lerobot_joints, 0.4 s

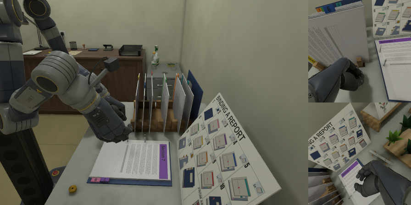R joints 87 21 -36 107 41 -102 60, 385 -413 255, 44 68 -59, 28 -73 -63, 13, tips 15 33 124, 21 61 125, 4 61 125, -13 62 121, -27 64 109. L joints 19 16 -84 81 -10 -54 85, 381 -105 49, -7 -39 -92, -99 -6 10, 0, tips 15 -42 124, 22 -51 126, 4 -49 125, -12 -51 122, -28 -53 109. Torso joints 680. Base. Camera 339 -854 561, 26 84 -48, 96 -29 1
{"right_j1.pos": 86.9, "right_j2.pos": 20.5, "right_j3.pos": -36.2, "right_j4.pos": 106.5, "right_j5.pos": 40.9, "right_j6.pos": -102.0, "right_j7.pos": 60.3, "right_grip.pos": 14, "right_thumb_x.pos": 15.3, "right_thumb_y.pos": 32.9, "right_thumb_z.pos": 124.0, "right_index_x.pos": 20.6, "right_index_y.pos": 61.0, "right_index_z.pos": 124.8, "right_middle_x.pos": 4.0, "right_middle_y.pos": 60.9, "right_middle_z.pos": 125.0, "right_ring_x.pos": -12.6, "right_ring_y.pos": 61.7, "right_ring_z.pos": 121.5, "right_little_x.pos": -27.5, "right_little_y.pos": 64.2, "right_little_z.pos": 109.0, "left_j1.pos": 18.6, "left_j2.pos": 15.9, "left_j3.pos": -84.0, "left_j4.pos": 81.3, "left_j5.pos": -10.3, "left_j6.pos": -54.5, "left_j7.pos": 85.2, "left_grip.pos": 0, "left_thumb_x.pos": 14.7, "left_thumb_y.pos": -41.6, "left_thumb_z.pos": 123.6, "left_index_x.pos": 21.5, "left_index_y.pos": -51.3, "left_index_z.pos": 125.5, "left_middle_x.pos": 3.8, "left_middle_y.pos": -49.3, "left_middle_z.pos": 125.0, "left_ring_x.pos": -12.3, "left_ring_y.pos": -50.9, "left_ring_z.pos": 121.8, "left_little_x.pos": -27.8, "left_little_y.pos": -52.7, "left_little_z.pos": 109.3, "t1.pos": 680.3, "forward.pos": 0.0, "left.pos": 0.0, "turn_left.pos": 0.0}

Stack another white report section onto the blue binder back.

{"right_j1.pos": 83.1, "right_j2.pos": 23.8, "right_j3.pos": -43.5, "right_j4.pos": 116.9, "right_j5.pos": 42.2, "right_j6.pos": -101.3, "right_j7.pos": 61.5, "right_grip.pos": 14, "right_thumb_x.pos": 15.4, "right_thumb_y.pos": 32.7, "right_thumb_z.pos": 124.0, "right_index_x.pos": 20.6, "right_index_y.pos": 61.1, "right_index_z.pos": 124.8, "right_middle_x.pos": 4.0, "right_middle_y.pos": 60.9, "right_middle_z.pos": 125.0, "right_ring_x.pos": -12.6, "right_ring_y.pos": 61.7, "right_ring_z.pos": 121.4, "right_little_x.pos": -27.5, "right_little_y.pos": 64.2, "right_little_z.pos": 108.9, "left_j1.pos": 18.7, "left_j2.pos": 15.9, "left_j3.pos": -84.0, "left_j4.pos": 81.6, "left_j5.pos": -10.2, "left_j6.pos": -54.7, "left_j7.pos": 85.1, "left_grip.pos": 0, "left_thumb_x.pos": 15.4, "left_thumb_y.pos": -44.4, "left_thumb_z.pos": 123.2, "left_index_x.pos": 21.3, "left_index_y.pos": -49.1, "left_index_z.pos": 124.7, "left_middle_x.pos": 3.8, "left_middle_y.pos": -48.8, "left_middle_z.pos": 124.8, "left_ring_x.pos": -12.3, "left_ring_y.pos": -50.8, "left_ring_z.pos": 121.8, "left_little_x.pos": -27.7, "left_little_y.pos": -52.7, "left_little_z.pos": 109.3, "t1.pos": 679.0, "forward.pos": 0.0, "left.pos": 0.0, "turn_left.pos": 0.0}
